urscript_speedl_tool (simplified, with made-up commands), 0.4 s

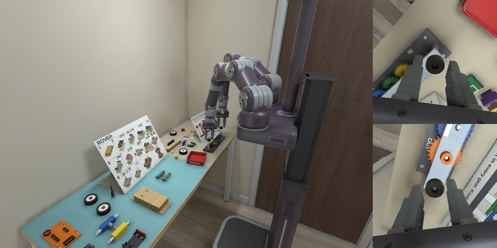R 266 576 1363, 0 100 0, -100 0 -2, 34. L 148 577 1155, -1 100 0, -100 -1 -10, 34. Base. Camera 684, 0 38 92, 100 1 0

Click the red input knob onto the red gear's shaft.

right: speedl(in_tool([0.001, 0.000, -0.017, 0.00, 0.00, -1.89]), a=5)
right: rq_move(162)
left: speedl(in_tool([0.000, 0.000, -0.021, 0.00, 0.00, -1.71]), a=5)
left: rq_move(162)
set_base([0.000, 0.000, 0.000])
